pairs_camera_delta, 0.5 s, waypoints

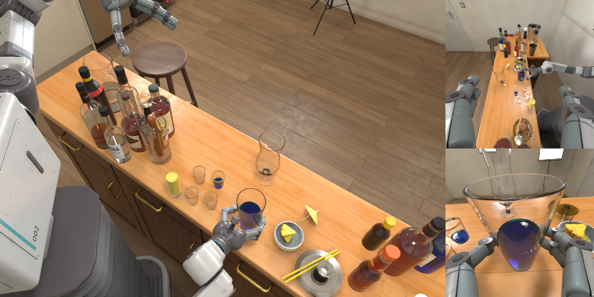R 78 200 982, 55 -37 75, 80 47 -36, 64, tips 0 -42 145, 12 40 146, -12 39 146. L -178 -273 787, 62 77 12, -66 60 -45, 126, tips 0 75 145, 12 -74 147, -12 -74 147. Camera 970, 0 -60 -80

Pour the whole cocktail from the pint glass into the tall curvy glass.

R: position x=-1 y=-20 z=-20 rotation rx=+0.1 ry=+0.0 rz=+0.0 grip=-15 thumb thumb_x=+0 thumb_y=+36 thumb_z=-10 index index_x=+0 index_y=-30 index_z=-7 middle middle_x=+0 middle_y=-30 middle_z=-7 | L: position x=+0 y=+0 z=+0 rotation rx=+0.1 ry=+0.0 rz=+0.0
